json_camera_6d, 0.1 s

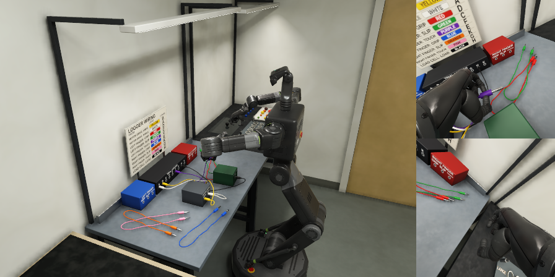R 209 -92 2419, 0 90 43, -95 -13 29, 16, tips 17 25 106, 17 69 107, 6 44 74, -10 40 66, -22 39 60. L 12 136 2045, 16 74 66, 88 20 -43, 1, tips 17 -35 106, 18 -57 107, 7 -45 63, -10 -43 56, -22 -42 51. Base. Camera 1947, -1 -90 -43
{"right": {"position": [0.209, -0.092, 2.419], "rotation": [-0.317, 0.406, -0.857, -0.948, -0.131, 0.289], "gripper": 0.016, "thumb": [0.017, 0.025, 0.106], "index": [0.017, 0.069, 0.107], "middle": [0.006, 0.044, 0.074], "ring": [-0.010, 0.040, 0.066], "little": [-0.022, 0.039, 0.060]}, "left": {"position": [0.012, 0.136, 2.045], "rotation": [0.445, -0.645, 0.621, 0.882, 0.196, -0.429], "gripper": 0.001, "thumb": [0.017, -0.035, 0.106], "index": [0.018, -0.057, 0.107], "middle": [0.007, -0.045, 0.063], "ring": [-0.010, -0.043, 0.056], "little": [-0.022, -0.042, 0.051]}, "base": [0.000, 0.000, 0.000]}

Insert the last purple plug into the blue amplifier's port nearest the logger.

{"right": {"position": [0.209, -0.093, 2.418], "rotation": [-0.317, 0.406, -0.857, -0.948, -0.131, 0.289], "gripper": 0.017, "thumb": [0.017, 0.025, 0.106], "index": [0.017, 0.069, 0.107], "middle": [0.006, 0.044, 0.075], "ring": [-0.010, 0.040, 0.066], "little": [-0.021, 0.039, 0.060]}, "left": {"position": [-0.018, 0.141, 2.008], "rotation": [0.365, -0.658, 0.659, 0.922, 0.155, -0.355], "gripper": 0.000, "thumb": [0.019, -0.045, 0.101], "index": [0.021, -0.047, 0.101], "middle": [0.007, -0.045, 0.062], "ring": [-0.011, -0.043, 0.056], "little": [-0.021, -0.042, 0.051]}, "base": [0.000, 0.000, 0.000]}
